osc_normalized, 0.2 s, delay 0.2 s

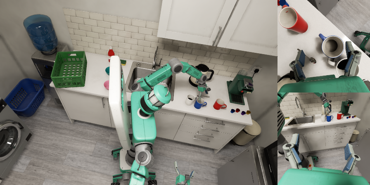R 295 -330 242, 37 90 -23, 86 -42 -28, 116. L 675 333 135, 29 -35 -89, -78 -63 -1, 107. Base. Camera -106 -665 1467, 9 62 -78, 100 -8 5

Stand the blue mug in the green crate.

[0.000, 0.000, 0.000, 0.000, 0.000, 0.000, -1.00, -0.002, 0.000, 0.001, -0.001, -0.003, -0.014, -0.84, 0.000, 0.000, 0.000]
